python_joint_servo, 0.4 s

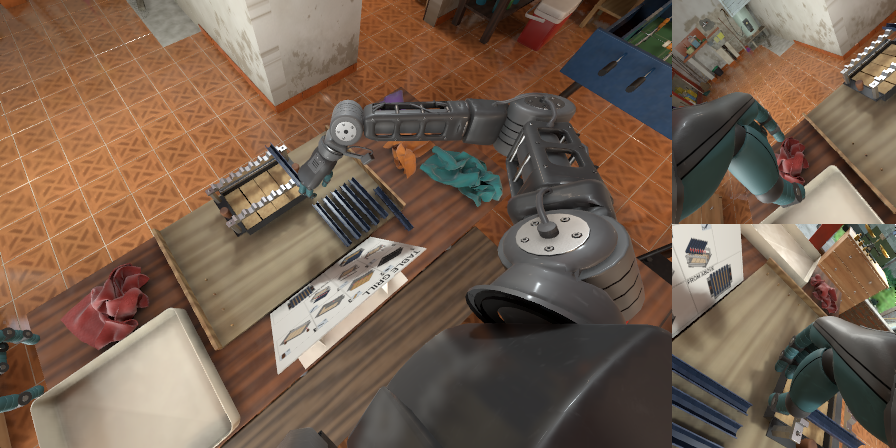R joints 36 70 -51 111 89 -57 -51, 465 -285 1051, 12 -13 -98, 21 97 -10, 27, tips 15 26 124, 23 68 125, 6 67 126, -10 40 66. L joints 33 52 -11 122 62 -93 15, 501 286 1255, 0 0 -100, -93 37 0, 40, tips 15 -9 124, 15 -84 125, 7 -43 74, -10 -40 66. Torso joints 600. Base. Head -50 68. Camera 196 -44 1659, 24 -29 -93, -77 -64 0
right.servo_j([0.636, 1.227, -0.883, 1.941, 1.548, -0.997, -0.890])
right.gripper.move(0.027)
right.move_thumb(0.015, 0.026, 0.124)
right.move_index(0.023, 0.068, 0.125)
right.move_middle(0.006, 0.067, 0.126)
right.move_ring(-0.010, 0.040, 0.066)
left.servo_j([0.572, 0.904, -0.185, 2.125, 1.078, -1.619, 0.259])
left.gripper.move(0.040)
left.move_thumb(0.015, -0.009, 0.124)
left.move_index(0.015, -0.084, 0.125)
left.move_middle(0.007, -0.043, 0.074)
left.move_ring(-0.010, -0.040, 0.066)
torso.move(0.600)
base.move(0.000, 0.000, 0.000)
head.move(-0.874, 1.187)

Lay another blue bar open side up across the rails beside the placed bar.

right.servo_j([0.506, 1.313, -0.927, 2.053, 1.472, -0.839, -0.853])
right.move_thumb(0.015, 0.025, 0.124)
right.move_middle(0.006, 0.068, 0.126)
left.servo_j([0.573, 0.904, -0.186, 2.125, 1.076, -1.620, 0.259])
left.move_index(0.014, -0.084, 0.125)
left.move_middle(0.006, -0.044, 0.074)
left.move_ring(-0.010, -0.041, 0.065)
